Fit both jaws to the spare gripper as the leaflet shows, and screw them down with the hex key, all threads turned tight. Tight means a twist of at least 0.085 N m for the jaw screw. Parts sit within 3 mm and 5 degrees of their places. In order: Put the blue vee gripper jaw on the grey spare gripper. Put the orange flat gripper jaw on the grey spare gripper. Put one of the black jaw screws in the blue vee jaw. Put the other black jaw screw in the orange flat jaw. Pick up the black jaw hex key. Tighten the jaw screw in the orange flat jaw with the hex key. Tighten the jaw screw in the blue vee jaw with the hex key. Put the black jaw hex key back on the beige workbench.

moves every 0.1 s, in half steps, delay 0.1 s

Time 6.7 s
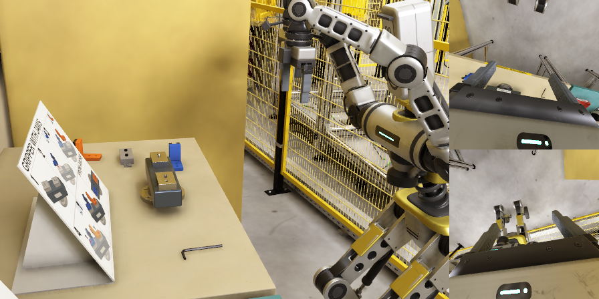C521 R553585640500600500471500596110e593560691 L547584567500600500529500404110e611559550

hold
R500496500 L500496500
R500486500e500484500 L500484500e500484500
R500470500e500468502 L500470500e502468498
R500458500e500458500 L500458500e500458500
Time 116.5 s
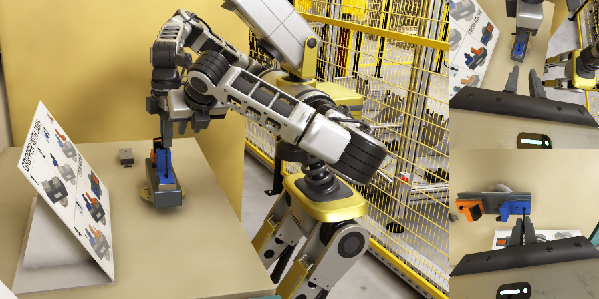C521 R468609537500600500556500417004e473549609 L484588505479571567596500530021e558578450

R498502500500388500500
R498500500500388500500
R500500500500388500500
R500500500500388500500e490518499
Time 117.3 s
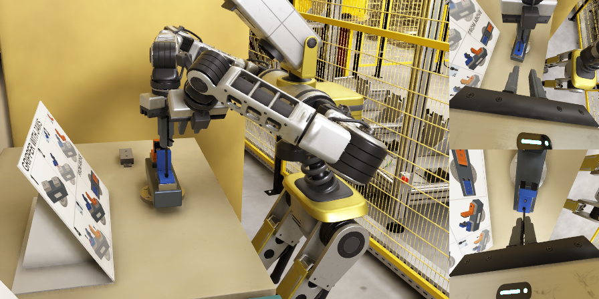C521 R468609537500600500575500566004e466559609 L484588505479571567596500529021e558578450

R500500500500388500500
R500500498500388500500
R500500498502388500500e497512495
R500500498500388500500
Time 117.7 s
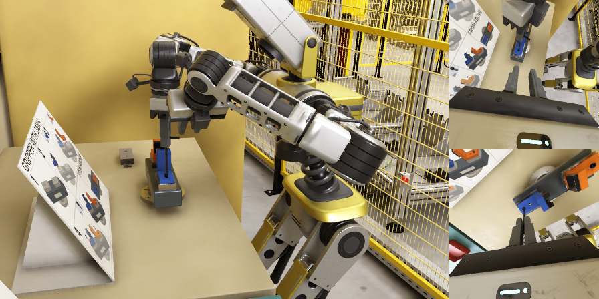C521 R468609537500600500511500599004e464564609 L484588505479571567596500529021e558578450

R500500500500388500500
R500502500500388500500
R500502498500392500500
R500502498500422500500
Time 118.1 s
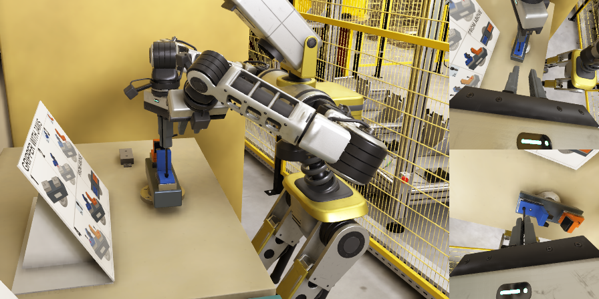C521 R468610537500600500425500566004e463568608 L484588505479571567596500530021e558578450

R500504500500454500500
R502506500500478500500
R500506500
R500504500
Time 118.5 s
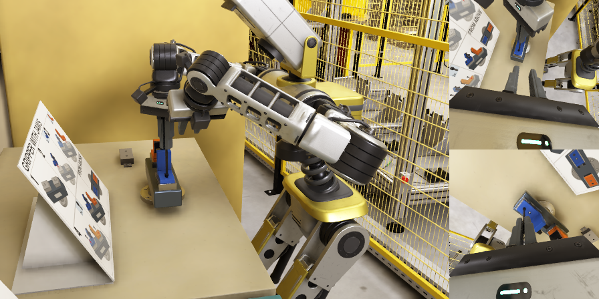C521 R468610537500600500408500540004e463570607 L484588505479571567596500530021e558578450

hold
hold
R500500502500548500500
R500500502500596500500e504480507
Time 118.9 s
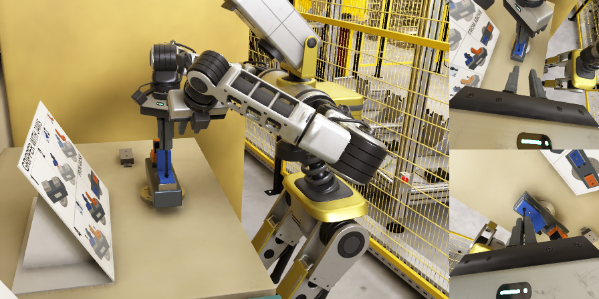C521 R468611537500600500410500544004e463570607 L484588505479571567596500529021e558578450

R500500502500614500500
R500500502502614500500
R500500502502614499500
R500500502500616498500
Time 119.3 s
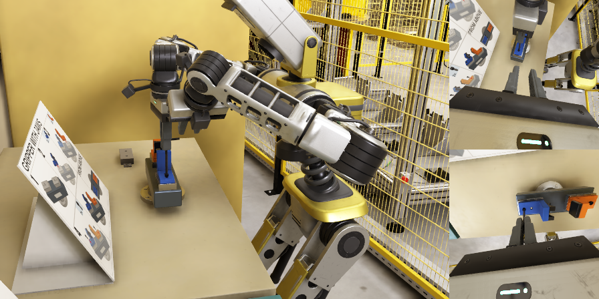C521 R468611537500600500474500597004e464566608 L484588505479571567596500529021e558578450

R501500502500616500500
R502500500502614500500
R502500500502614500500e510476501
R502500500500616500500
